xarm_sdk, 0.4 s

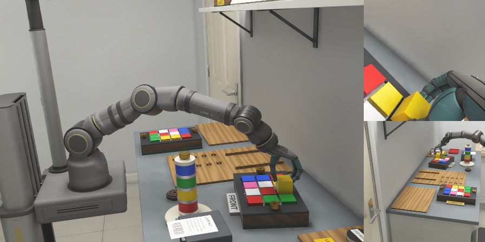R 644 -255 1007, 1 1 -100, 98 -19 0, 36, tips 13 12 104, 18 61 105, 3 61 105. Base. Camera 223 -1204 1493, 13 95 -28, 99 -16 -7
arm.set_servo_cartesian([643.8, -255.2, 1006.5, 179.8, -0.6, 78.8])
arm.set_gripper_position(379)
arm.move_thumb(12.7, 12.4, 104.4)
arm.move_index(17.6, 60.7, 105.3)
arm.move_middle(3.2, 61.2, 105.2)
base.move(0.0, 0.0, 0.0)

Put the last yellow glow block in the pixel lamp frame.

arm.set_servo_cartesian([644.1, -255.0, 979.6, 179.8, -0.6, 78.8])
arm.set_gripper_position(224)
arm.move_thumb(13.2, 27.4, 101.7)
arm.move_index(17.8, 51.3, 103.3)
arm.move_middle(3.5, 56.0, 104.2)
base.move(-0.1, 0.2, 0.0)
